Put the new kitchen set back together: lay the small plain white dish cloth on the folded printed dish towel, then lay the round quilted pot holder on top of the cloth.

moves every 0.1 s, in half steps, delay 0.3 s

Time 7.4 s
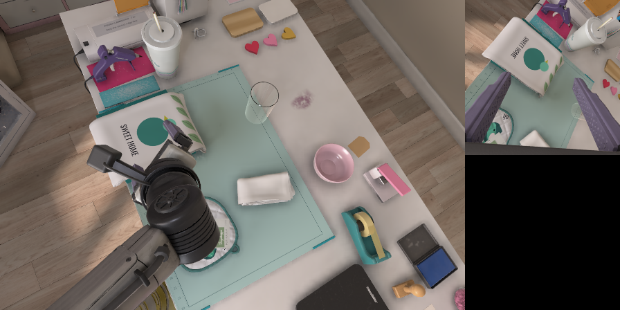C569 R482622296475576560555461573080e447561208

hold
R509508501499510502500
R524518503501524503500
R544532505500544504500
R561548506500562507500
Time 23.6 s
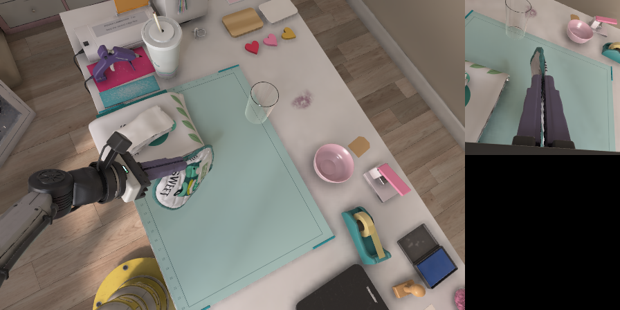C569 R493650300571558540561478424003e444567219

R444516576484472488500
R440534560491482492500
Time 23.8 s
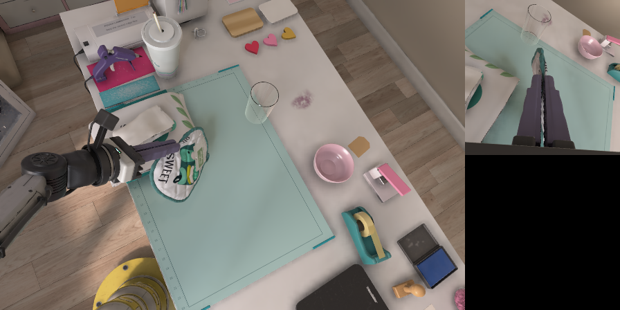C569 R489648309568558545570467436003e443567223

R437548544
R439554536500498500500
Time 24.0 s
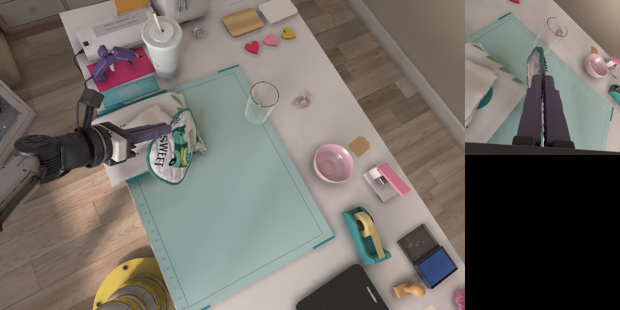C569 R484648319566557549575458449003e443568229

R444554532
R449550528
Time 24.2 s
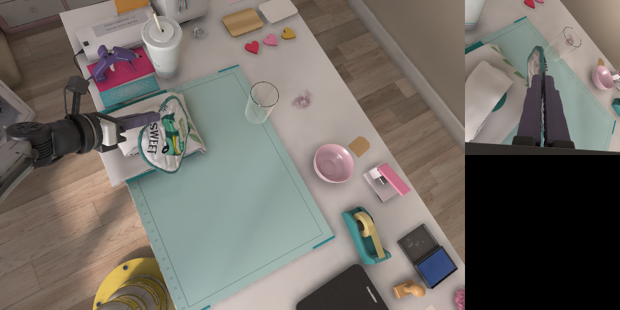C569 R477651326564557552577453457003e441571236

R453550525
R459548522
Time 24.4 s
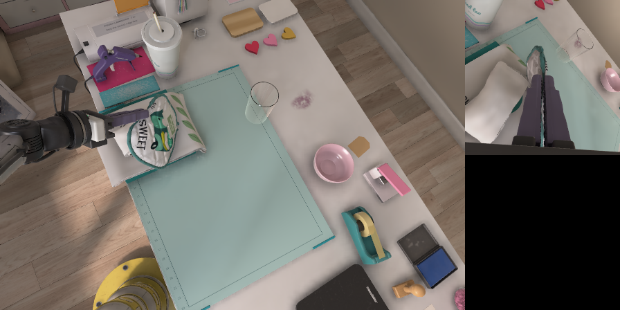C569 R470657330564557552577453457003e437574242

R467546517
R473546514
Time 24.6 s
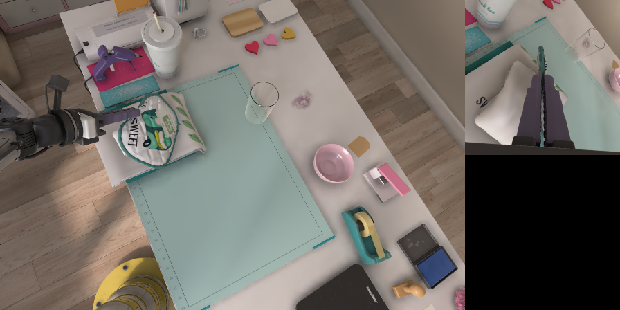C569 R465663333564557552577453457003e434578247

R476544514
R480538511500498500500
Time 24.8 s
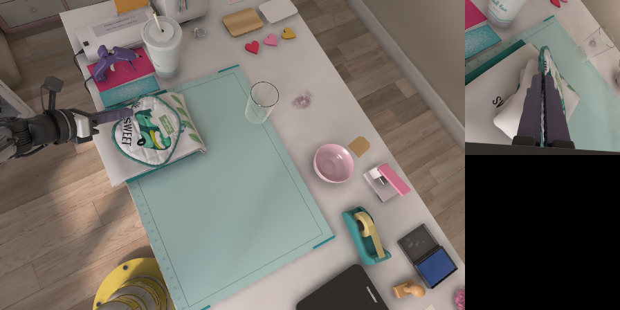C569 R460668335564557552577453457003e431581252

R483534509500498500533
R490520506
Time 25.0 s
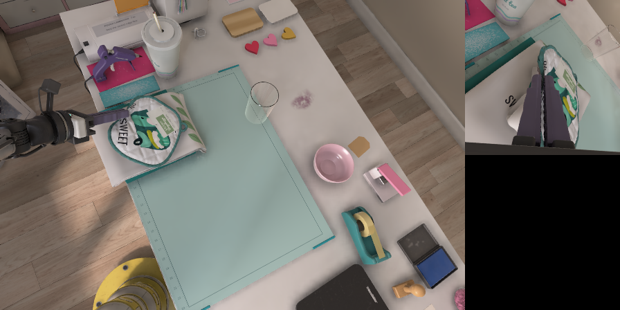C569 R457673337564557552577453457003e429585255

hold
R500500500
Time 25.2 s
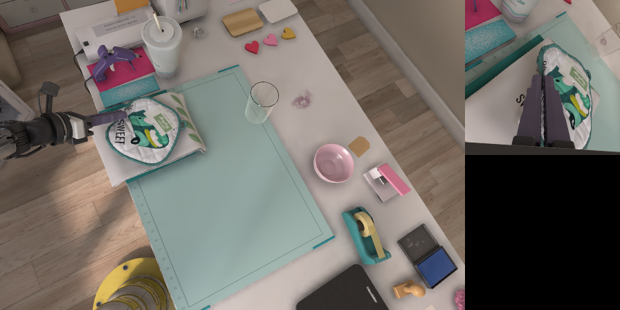C569 R455678338563557552577453458003e427588258

hold
hold
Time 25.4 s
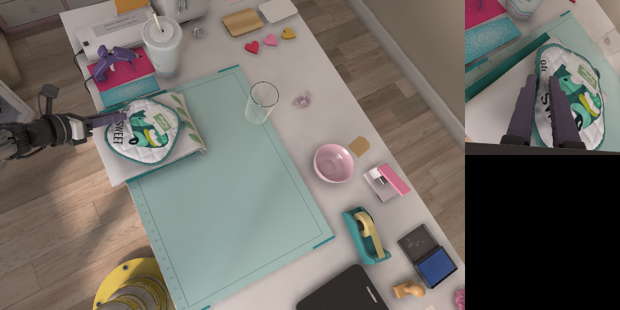C569 R453680339563557552577453458023e426590260

R500500500
hold
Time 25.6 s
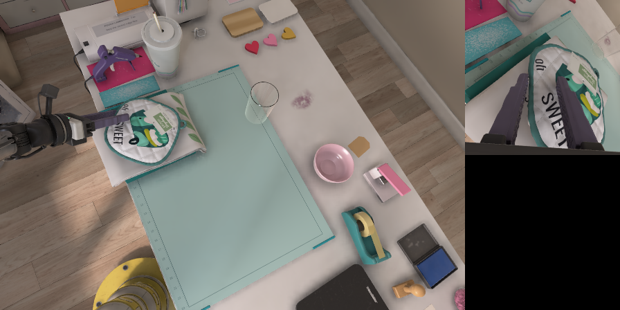C569 R453680339563557552577453458036e427590260

hold
R484486507500500500511
R470466512500500500525
R468440502
R471416490500500500522
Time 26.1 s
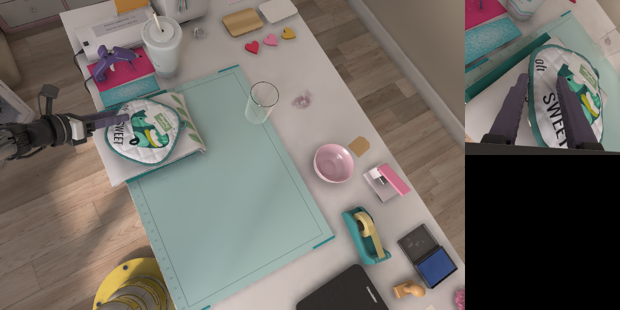C569 R453680339563557552578453458036e427590260

R475404479
R479404472500502500507
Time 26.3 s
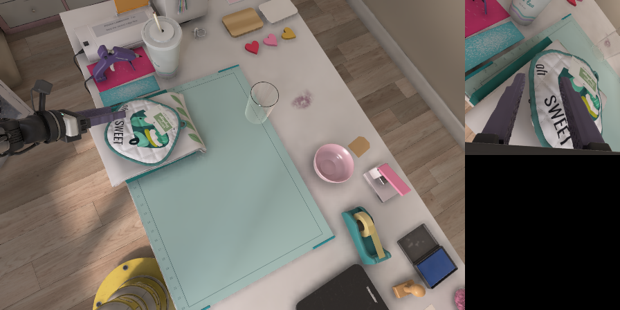C569 R450677340563557553578453458051e425588259

R484420476
R489444484
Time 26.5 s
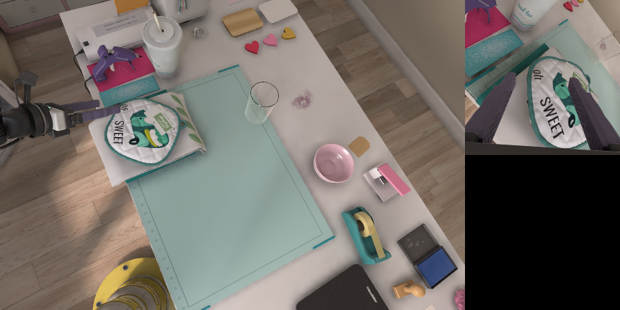C569 R447668339563557553578453458073e425584254

R496472491498500499500
R499490497
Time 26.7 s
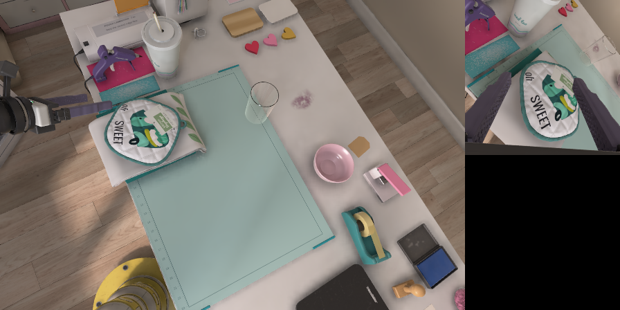C569 R444657336563557553577453457080e425578248

hold
hold
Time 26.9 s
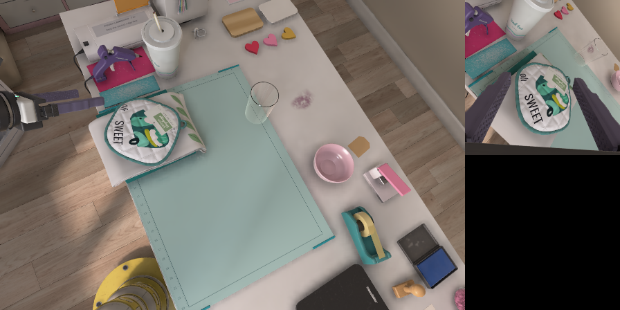C569 R443650334563557552577453457080e426575244

hold
hold
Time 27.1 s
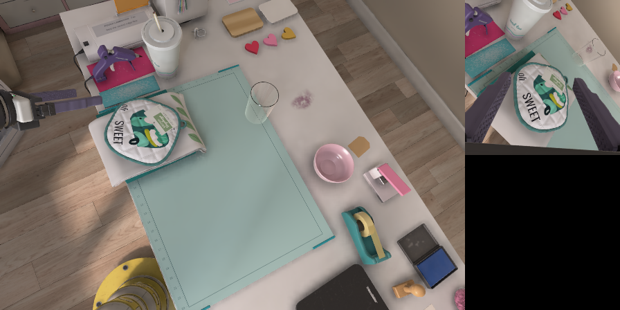C569 R443649334563557552577453458080e426575244

hold
hold
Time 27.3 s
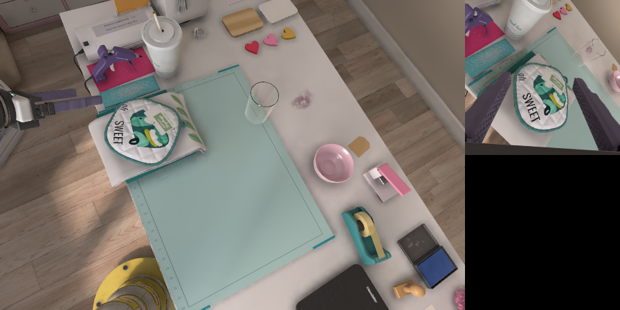C569 R443649334563557552577453458080e426575244

hold
hold
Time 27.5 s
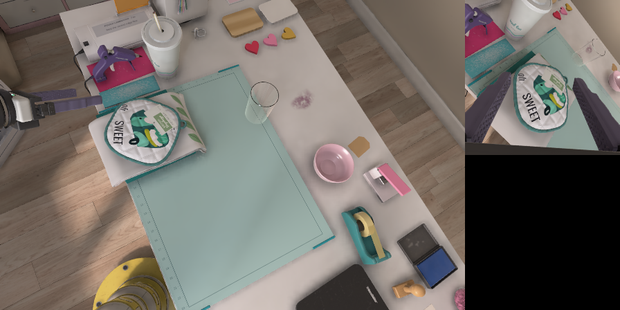C569 R443649334563557552577453458080e426575244

hold
hold
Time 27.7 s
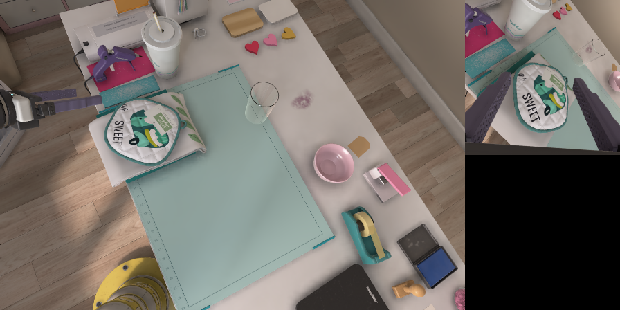C569 R443649334563557552577453458080e426575244

hold
hold
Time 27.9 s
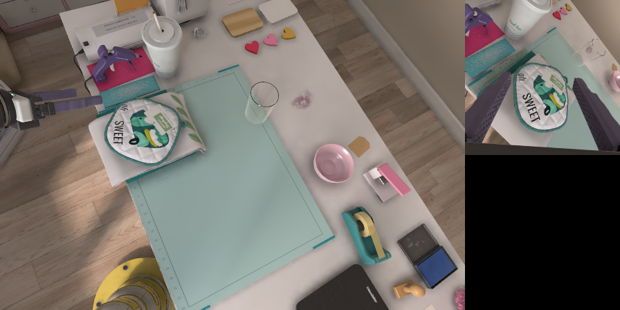C569 R443649334563557552577453458080e426575244

done
